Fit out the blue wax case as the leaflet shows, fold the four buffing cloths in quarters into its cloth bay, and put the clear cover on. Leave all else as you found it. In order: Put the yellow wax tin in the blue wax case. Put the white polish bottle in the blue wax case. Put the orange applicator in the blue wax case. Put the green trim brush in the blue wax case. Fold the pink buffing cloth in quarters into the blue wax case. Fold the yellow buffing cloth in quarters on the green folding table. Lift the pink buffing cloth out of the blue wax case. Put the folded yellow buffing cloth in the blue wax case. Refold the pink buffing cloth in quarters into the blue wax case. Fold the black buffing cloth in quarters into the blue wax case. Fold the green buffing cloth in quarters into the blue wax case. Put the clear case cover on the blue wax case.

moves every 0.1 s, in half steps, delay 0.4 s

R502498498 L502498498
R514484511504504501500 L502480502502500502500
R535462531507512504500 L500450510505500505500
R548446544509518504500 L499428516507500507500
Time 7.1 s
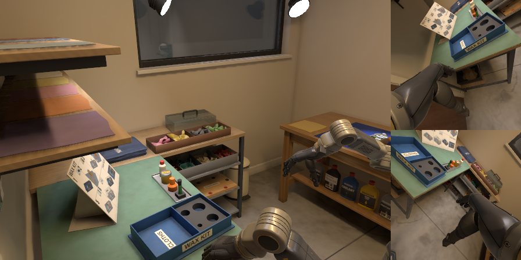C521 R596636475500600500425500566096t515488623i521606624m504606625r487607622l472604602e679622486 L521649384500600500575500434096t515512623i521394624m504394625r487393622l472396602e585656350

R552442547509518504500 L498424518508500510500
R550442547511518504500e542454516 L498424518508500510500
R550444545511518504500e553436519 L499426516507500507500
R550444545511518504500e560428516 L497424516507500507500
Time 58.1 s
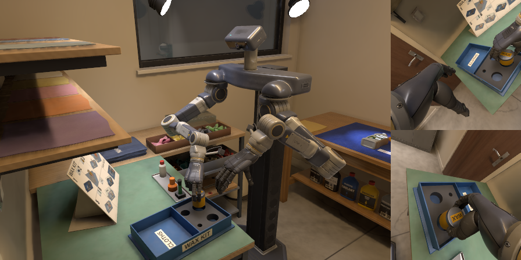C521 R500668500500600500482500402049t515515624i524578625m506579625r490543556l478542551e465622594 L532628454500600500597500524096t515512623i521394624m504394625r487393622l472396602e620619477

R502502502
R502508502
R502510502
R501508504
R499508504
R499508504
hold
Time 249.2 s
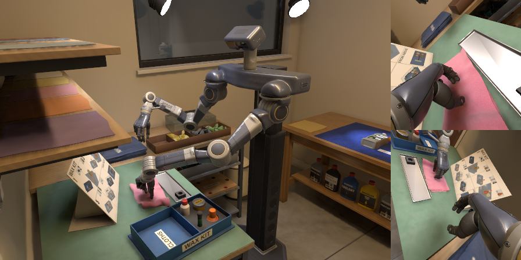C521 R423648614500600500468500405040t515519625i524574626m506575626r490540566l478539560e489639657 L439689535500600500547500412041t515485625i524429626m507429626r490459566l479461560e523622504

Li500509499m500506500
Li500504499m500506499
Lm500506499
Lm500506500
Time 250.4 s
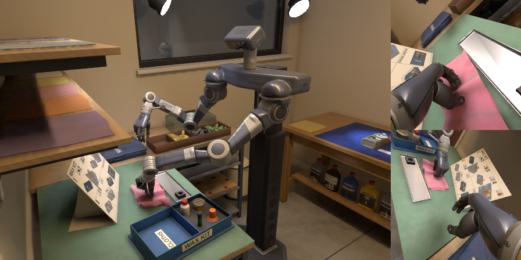C521 R423648614500600500468500405040t515519625i524574626m506575626r490540566l478539560e489639657 L439690535500600500547500412024t515480624i523441625m507443625r490459566l479461559e523622504

Lt500493498i499505499m500504499l501499498
Lt500493499i500505499m500504500r500500497l500500498
Lt500492499i500506499m500505500l500500498
Lt501491498i499506499m500506499r500500497l500500498
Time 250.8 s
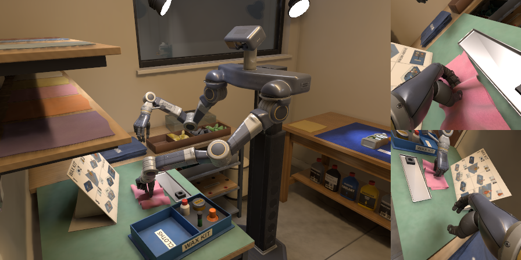C521 R423648613500600500468500405040t515519625i524574626m506575626r490540566l478539560e489639657 L439690535500600500547500412006t516469622i523446624m506449623r490460562l479461556e523622504

Lt501490498i499506499m499506498l500499498
Lt500489497i499506498m499507497r499499498
Li499506498m499507498l500499499
Lt501488497i499506498l500499499
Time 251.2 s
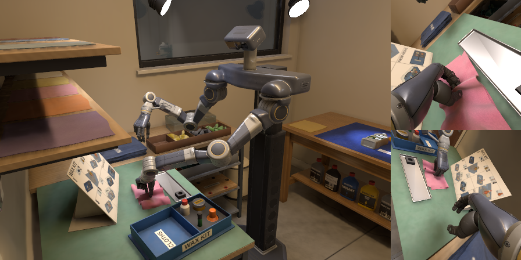C521 R423648614500600500468500405040t515519625i524574626m506575626r490540566l478539560e489639657 L439690535500600500547500412004t516468623i523449624m506450624r491460559l479460553e523622504

Lm499507497r500499499
L505504497500500500500t501487497i499506498m499507497l500499499
Li498506498m499508497r500499499
Lr500499499
Lt501486496i498506498
Li498507498
Lt501485496r500499500
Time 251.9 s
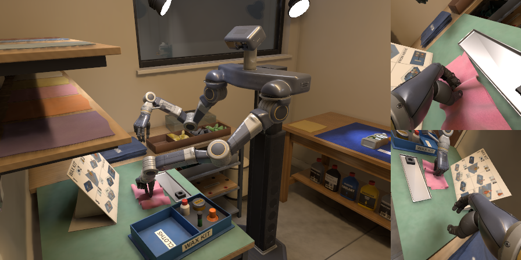C521 R423648614500600500468500405040t515519625i524574626m506575626r490540566l478539560e489639657 L439689535500600500547500412002t516469624i524451625m505452625r490458556l478458551e523622504

hold
hold
L505496497t501484495
L505488497
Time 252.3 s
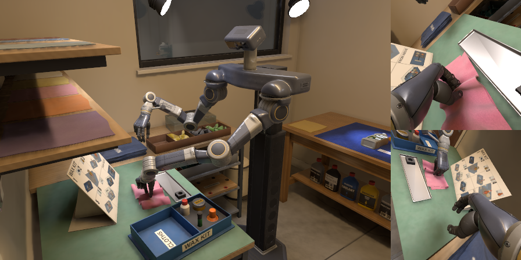C521 R423648614500600500468500405040t515519625i524574626m506575626r490540566l478539560e489639657 L439689535500600500547500412001t516469624i522453625m505454625r490457556l478458551e523622504

L504476499
L504464501e502488482
L504460501e500484482
L504460499
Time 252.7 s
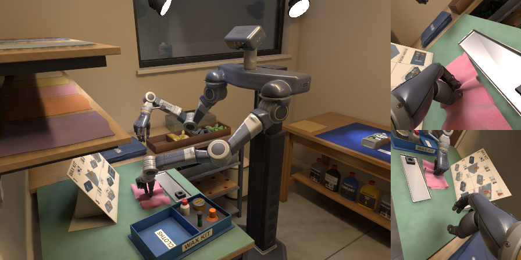C521 R423648613500600500468500405040t515519625i524574626m506575626r490540566l478539560e489639657 L439688535500600500547500412001t515469624i522453625m505454625r490457556l478458551e524622504

L504462499
L502462498
L502464500
L504466501
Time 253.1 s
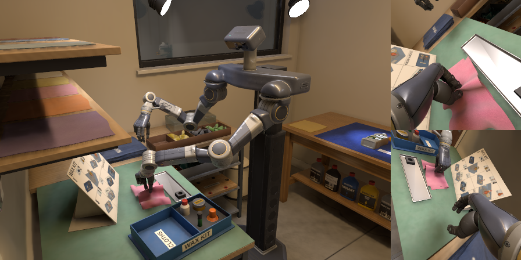C521 R423648613500600500468500405040t515519625i524574626m506575626r490540566l478539560e489639657 L439681535500600500547500412000t516469624i522453625m505454625r490457556l478458551e524620499

L504466501
L502462498
L502460498
L504462501
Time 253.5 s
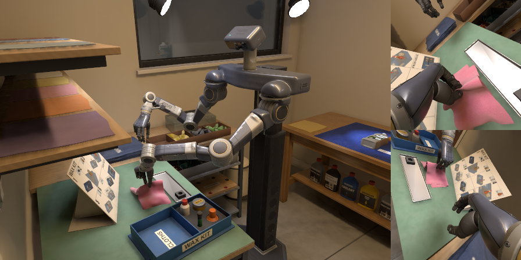C521 R423648613500600500468500405040t515519625i524574626m506575626r490540566l478539560e489639657 L439672535500600500547500412000t516469624i522453625m505454625r490457556l478458551e524618497

L504464501
L504466501
L502464498
L502462498e495478493
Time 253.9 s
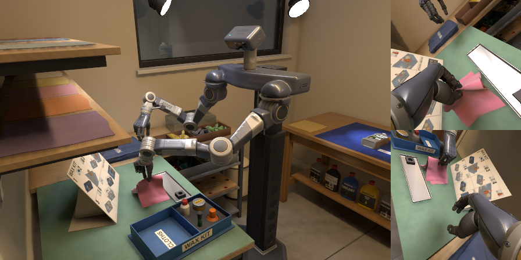C521 R423648613500600500468500405040t515519625i524574626m506575626r490540566l478539560e489639657 L439665535500600500547500412000t516469624i522453625m505454625r490457556l478458551e524615495

L504462499
L504464501
L502462500
L502462500
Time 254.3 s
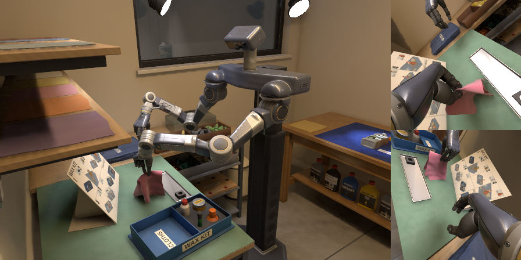C521 R423648613500600500468500405040t515519625i524574626m506575626r490540566l478539560e489639657 L439658535500600500547500412000t516469624i522453625m505454625r490457556l478458551e524612494

L504472501
L504482499
L504490499
hold
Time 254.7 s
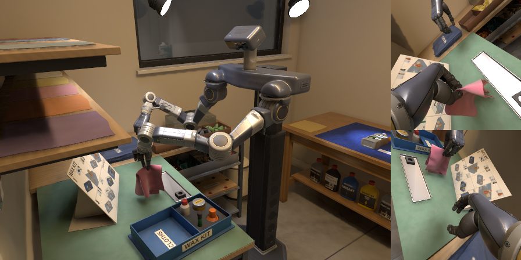C521 R423648613500600500468500405040t515519625i524574626m506575626r490540566l478539560e489639657 L439650535500600500547500412000t516469624i522453625m505454625r490457556l478458551e523609493

hold
hold
hold
hold
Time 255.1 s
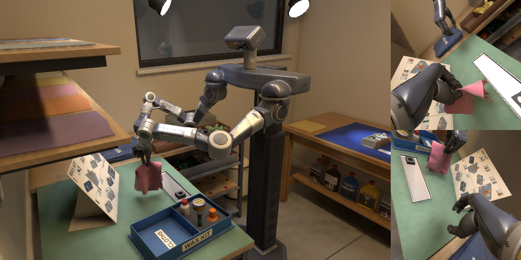C521 R423648613500600500468500405040t515519625i524574626m506575626r490540566l478539560e489639657 L439647535500600500547500412000t516469624i522453625m505454625r490457556l478458551e523608492

hold
hold
hold
hold
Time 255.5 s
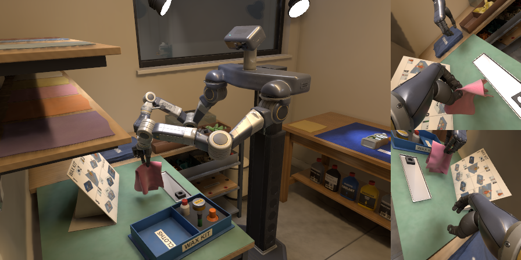C521 R423648613500600500468500405040t515519625i524574626m506575626r490540566l478539560e489639657 L439648535500600500547500412000t516469624i522453625m505454625r490457556l478458551e523608492

hold
hold
hold
hold
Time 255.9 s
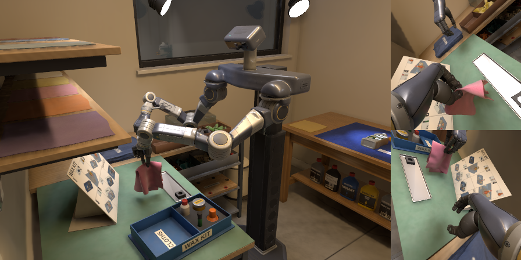C521 R423648613500600500468500405040t515519625i524574626m506575626r490540566l478539560e489639657 L439648535500600500547500412000t516469624i522453625m505454625r490457556l478458551e523608492

hold
hold
hold
hold
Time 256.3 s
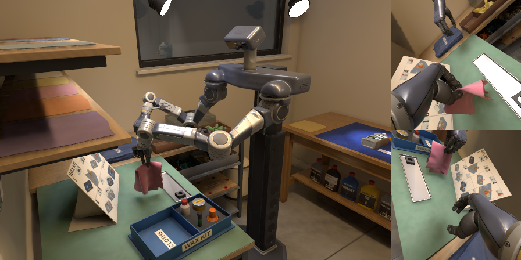C521 R423648613500600500468500405040t515519625i524574626m506575626r490540566l478539560e489639657 L439648535500600500547500412000t516469624i522453625m505454625r490457556l478458551e523608492

hold
L505490487500496500500
L506482471500494500500
L507472456500492500500
